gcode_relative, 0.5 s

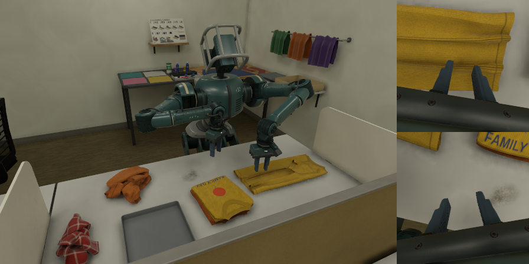R 322 -149 110, 0 -1 -100, 55 -84 0, 45. L 456 18 64, -1 1 -100, -18 -98 -1, 33. Base. Camera 1192 -552 706, -83 30 -46, 34 94 0

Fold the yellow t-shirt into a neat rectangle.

T1 G91 G1 X-33.2 Y-3.4 Z9.3 A-0.3 B-0.1 C-11.4 S45.4
T2 G91 G1 X4.0 Y-57.3 Z-26.9 A-0.1 B-0.2 C9.0 S32.8
